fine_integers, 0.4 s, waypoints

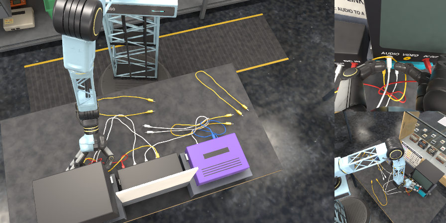R 831 -98 128, 79 11 -60, 25 -96 15, 17, tips 0 -22 158, 30 124 158, 0 19 160, -30 124 158. Base. Camera 1095 138 1374, -41 5 -91, 0 100 6
83086,-9767,12754,27510,4613,13929,1725,0,-2190,15832,3034,12377,15790,0,1865,15993,-3034,12351,15809,0,0,0

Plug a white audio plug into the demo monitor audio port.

83108,-9743,12740,27517,4662,13937,501,0,-1813,15718,3034,12514,15694,0,1204,15995,-3034,12540,15618,-3,0,0
